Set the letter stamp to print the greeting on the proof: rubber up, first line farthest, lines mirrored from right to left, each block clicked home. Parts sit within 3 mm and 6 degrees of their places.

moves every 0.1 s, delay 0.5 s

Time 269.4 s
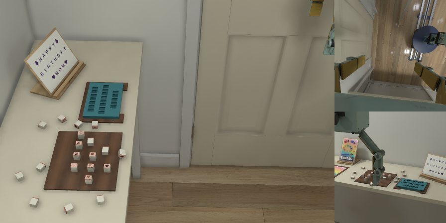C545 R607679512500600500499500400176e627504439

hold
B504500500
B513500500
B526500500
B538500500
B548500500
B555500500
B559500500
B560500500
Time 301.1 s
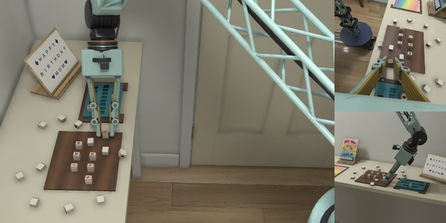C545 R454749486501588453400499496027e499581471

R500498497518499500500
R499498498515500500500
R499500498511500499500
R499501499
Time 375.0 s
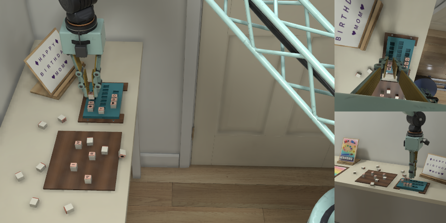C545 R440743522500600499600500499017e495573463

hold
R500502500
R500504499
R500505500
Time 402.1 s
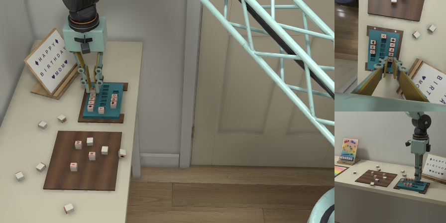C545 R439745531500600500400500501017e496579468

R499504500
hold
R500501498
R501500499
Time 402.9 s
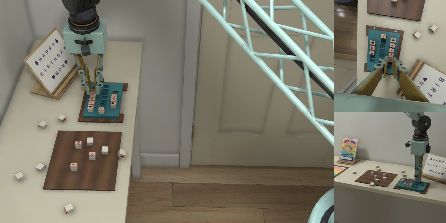C545 R439747531500600500400500501017e495579468

R500512500
R500512500
hold
hold
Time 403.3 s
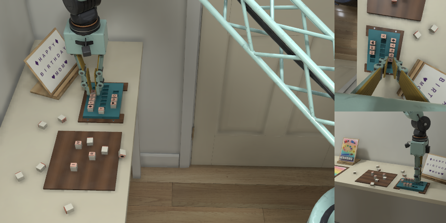C545 R440747531500600500400500501017e496579468

R500508500
R500504500500501500510
R500503500500500500506
hold
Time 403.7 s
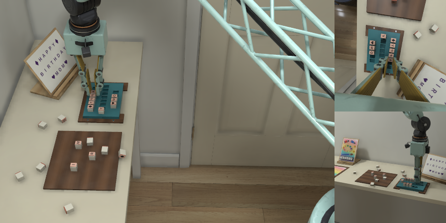C545 R440748531500600500400500501017e495580468

hold
R500498500
R500493500
R500487498500501500500
R499483489501504500500
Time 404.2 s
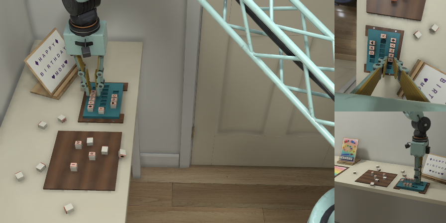C545 R440749531500600500400500501023e495581468

R499483476502506500500
R498487461503510499500
R498494450503513499500
R497500445503514498500
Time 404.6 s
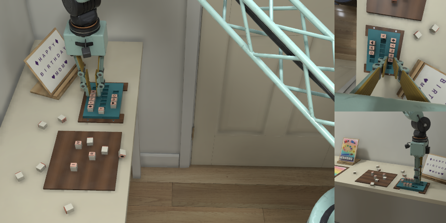C545 R440748531500600500400500501023e495580468

R497499445503514498500
R497500445502514498500
R497500445502514498500
R498500445502514498500
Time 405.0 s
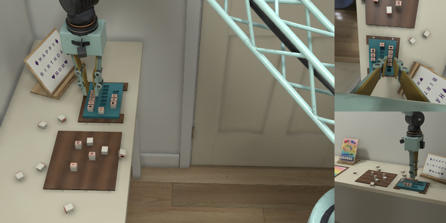C545 R439741521499600503401499511023e495569461

R497499446502514497500
R498499446501515497500
R497500445501515497500
R498500445502514497500
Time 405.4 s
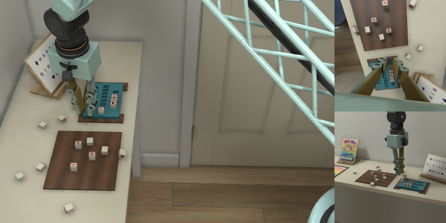C545 R438741495502600509406499534023e486558443

R498500445502514497503
R498500445501515497500
R498500446501515497500
R497500445501514496500
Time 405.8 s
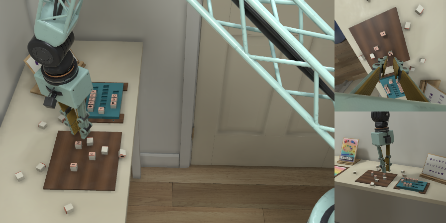C545 R437740472507599513415499553023e479553428

R497501445501514496500
R497501446501515496500
R498502450500514497500
R498506466499509498500
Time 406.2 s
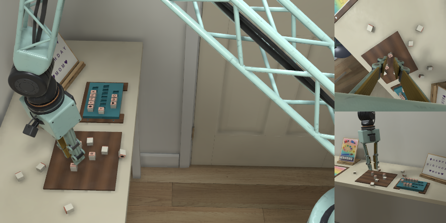C545 R436740448513598515429498570026e471551411

R500509485
R500509497498501499500
R500506500
R499503500
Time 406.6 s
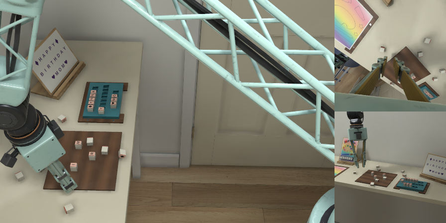C545 R434740425520597515445498583026e465552395

hold
hold
hold
R501511500500499500500
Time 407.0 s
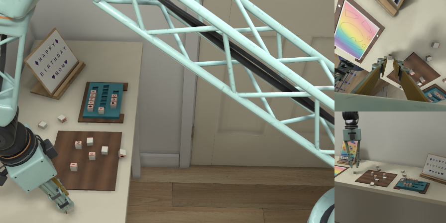C545 R434743418523596514450499586026e462555393

R501521500500498500500
R500521500
R499512500
R500505500500500501500
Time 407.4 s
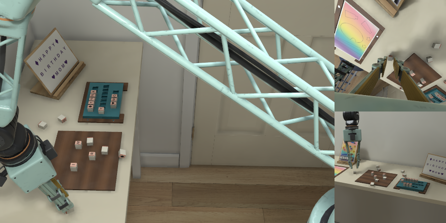C545 R434744418523596513450500586026e462555393

R500503500
hold
hold
R500501500500500500484
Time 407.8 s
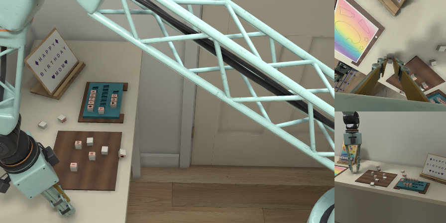C545 R434751418523596514448500586026e459561394

R500500500
hold
hold
hold
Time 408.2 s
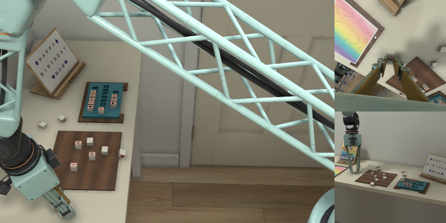C545 R434752418522597513448500586026e459561394

hold
R500497500
R500491500
R500483500
